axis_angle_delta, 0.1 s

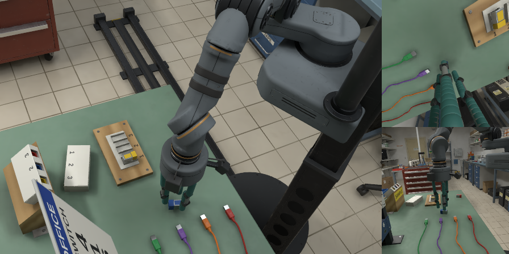R 162 475 905, 0 1 -100, 96 -26 0, 36. Base. Camera -62 947 1842, 27 -57 -78, -82 -56 12

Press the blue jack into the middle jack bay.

position: 0.3 -0.1 -1.3; rotation: 0.00 0.00 -1.00 3.0
base: 0.0 0.0 0.0
